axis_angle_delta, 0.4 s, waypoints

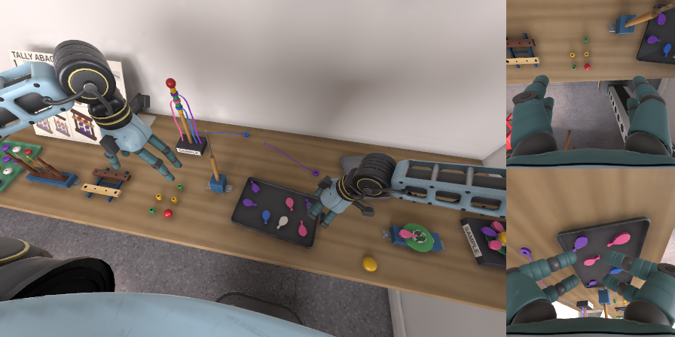R 429 -90 73, 8 29 -95, -96 27 0, 31, tips 19 -24 109, 19 24 109, -19 24 109, -19 -24 109. L 348 323 243, 0 0 -100, 0 -100 0, 112, tips 19 66 131, 19 -66 131, -19 -66 131, -19 66 131. Base. Camera 123 19 643, 55 14 -82, 24 -97 0

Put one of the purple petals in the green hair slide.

right position: -0.5 17.1 -1.6; rotation: 0.02 -0.01 1.00 6.3; gripper: 3.1; thumb: 0.0 0.0 0.0; index: 0.0 0.0 0.0; middle: 0.0 0.0 0.0; ring: 0.0 0.0 0.0
left position: 0.0 0.0 0.0; rotation: -0.99 0.14 -0.01 0.1
base: 0.0 0.0 0.0
